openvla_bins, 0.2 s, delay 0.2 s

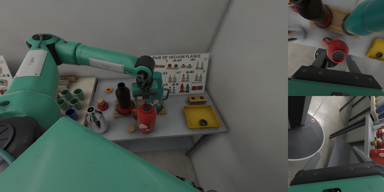R 129 441 594, -68 21 71, -44 -89 -15, 110. L 3 30 613, 0 64 76, 99 -10 9, 71. Base. Head 27 50. Camera 733, 0 -64 -77

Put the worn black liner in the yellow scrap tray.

128 128 128 128 128 128 255 95 101 143 128 119 120 139 128 128 128 128 128
